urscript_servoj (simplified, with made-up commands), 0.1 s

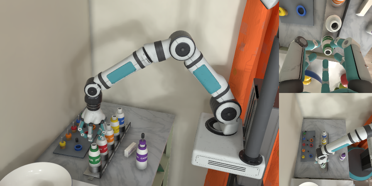R joints -16 33 92 -1 53 -119, 627 166 190, 4 0 -100, -72 70 -3, 50, tips 0 -34 146, 31 -10 146, 19 26 146, -19 27 146, -32 -11 147. Torso joints 757. Base. Camera 138 1166 995, 23 -85 -46, -96 -28 4
servoj([-0.2876, 0.5703, 1.6033, -0.0135, 0.9250, -2.0759])
rq_move(174)
set_thumb([0.000, -0.034, 0.146])
set_index([0.031, -0.010, 0.146])
set_middle([0.019, 0.026, 0.146])
set_ring([-0.019, 0.027, 0.146])
set_little([-0.032, -0.011, 0.147])
set_torso([0.757])
set_base([0.000, 0.000, 0.0000])

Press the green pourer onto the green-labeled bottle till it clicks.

servoj([-0.2085, 0.5738, 1.6007, -0.0150, 0.8626, -2.0661])
rq_move(172)
set_thumb([0.000, -0.034, 0.147])
set_index([0.032, -0.010, 0.146])
set_middle([0.020, 0.027, 0.146])
set_ring([-0.020, 0.027, 0.146])
set_little([-0.032, -0.010, 0.147])
set_base([0.000, 0.000, 0.0002])
